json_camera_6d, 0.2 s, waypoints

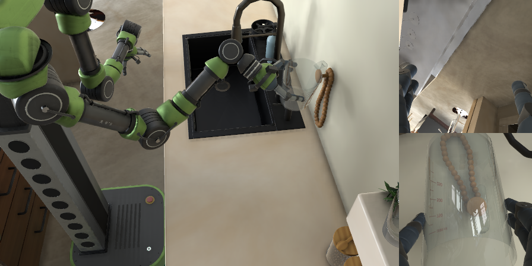R 306 -161 1197, 91 10 41, -11 -88 46, 105, tips 0 -61 145, 12 59 146, -12 63 147. L -312 -343 1843, 17 26 95, -75 66 -4, 126, tips 0 75 145, 12 -74 147, -12 -74 147. Camera 1979, -7 -64 -77
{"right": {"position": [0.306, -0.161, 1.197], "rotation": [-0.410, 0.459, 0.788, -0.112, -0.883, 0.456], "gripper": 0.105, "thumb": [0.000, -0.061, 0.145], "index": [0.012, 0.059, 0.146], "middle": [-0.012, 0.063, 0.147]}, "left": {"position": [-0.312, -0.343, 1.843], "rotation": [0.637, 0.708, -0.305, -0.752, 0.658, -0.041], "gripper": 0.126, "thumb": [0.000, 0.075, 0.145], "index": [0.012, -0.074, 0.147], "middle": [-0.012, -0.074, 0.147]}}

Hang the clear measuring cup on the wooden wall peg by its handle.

{"right": {"position": [0.309, -0.147, 1.208], "rotation": [-0.411, 0.386, 0.826, -0.191, -0.922, 0.337], "gripper": 0.090, "thumb": [0.000, -0.043, 0.147], "index": [0.012, 0.044, 0.148], "middle": [-0.012, 0.046, 0.149]}, "left": {"position": [-0.312, -0.342, 1.842], "rotation": [0.635, 0.710, -0.304, -0.753, 0.657, -0.039], "gripper": 0.126, "thumb": [0.000, 0.075, 0.145], "index": [0.012, -0.074, 0.147], "middle": [-0.012, -0.074, 0.147]}}
